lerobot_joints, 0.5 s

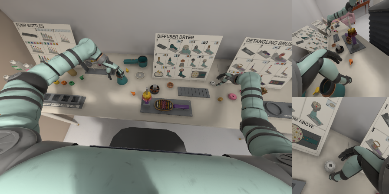R joints 28 38 10 55 64 -62 16, 563 -496 46, 9 27 -96, 95 -32 0, 54, tips 13 6 105, 18 72 105, 3 72 105. L joints 54 53 -52 73 141 -93 -26, 472 219 142, -35 -5 -94, -17 98 1, 54, tips 13 -6 105, 18 -72 105, 4 -73 105. Torso joints 300. Base. Camera 96 4 630, 46 3 -89, 7 -100 -1
{"right_j1.pos": 28.1, "right_j2.pos": 37.8, "right_j3.pos": 10.1, "right_j4.pos": 55.4, "right_j5.pos": 64.4, "right_j6.pos": -61.8, "right_j7.pos": 15.8, "right_grip.pos": 67, "right_thumb_x.pos": 12.7, "right_thumb_y.pos": 6.1, "right_thumb_z.pos": 104.9, "right_index_x.pos": 18.0, "right_index_y.pos": 72.2, "right_index_z.pos": 105.5, "right_middle_x.pos": 3.1, "right_middle_y.pos": 72.5, "right_middle_z.pos": 105.3, "left_j1.pos": 54.2, "left_j2.pos": 53.1, "left_j3.pos": -52.1, "left_j4.pos": 73.3, "left_j5.pos": 141.1, "left_j6.pos": -92.6, "left_j7.pos": -25.6, "left_grip.pos": 67, "left_thumb_x.pos": 12.6, "left_thumb_y.pos": -5.6, "left_thumb_z.pos": 104.6, "left_index_x.pos": 17.7, "left_index_y.pos": -72.4, "left_index_z.pos": 105.2, "left_middle_x.pos": 3.7, "left_middle_y.pos": -72.7, "left_middle_z.pos": 105.2, "t1.pos": 300.3, "forward.pos": 0.0, "left.pos": 0.0, "turn_left.pos": 0.0}

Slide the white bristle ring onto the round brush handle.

{"right_j1.pos": 29.1, "right_j2.pos": 34.3, "right_j3.pos": 8.4, "right_j4.pos": 51.6, "right_j5.pos": 57.0, "right_j6.pos": -54.5, "right_j7.pos": 19.3, "right_grip.pos": 67, "right_thumb_x.pos": 12.8, "right_thumb_y.pos": 5.8, "right_thumb_z.pos": 104.9, "right_index_x.pos": 17.9, "right_index_y.pos": 72.4, "right_index_z.pos": 105.5, "right_middle_x.pos": 3.1, "right_middle_y.pos": 72.7, "right_middle_z.pos": 105.4, "left_j1.pos": 54.2, "left_j2.pos": 53.1, "left_j3.pos": -52.1, "left_j4.pos": 73.3, "left_j5.pos": 141.1, "left_j6.pos": -92.6, "left_j7.pos": -25.6, "left_grip.pos": 68, "left_thumb_x.pos": 12.4, "left_thumb_y.pos": -5.8, "left_thumb_z.pos": 104.6, "left_index_x.pos": 18.1, "left_index_y.pos": -72.4, "left_index_z.pos": 105.2, "left_middle_x.pos": 3.7, "left_middle_y.pos": -72.9, "left_middle_z.pos": 105.2, "t1.pos": 300.3, "forward.pos": 0.1, "left.pos": 0.1, "turn_left.pos": 0.0}
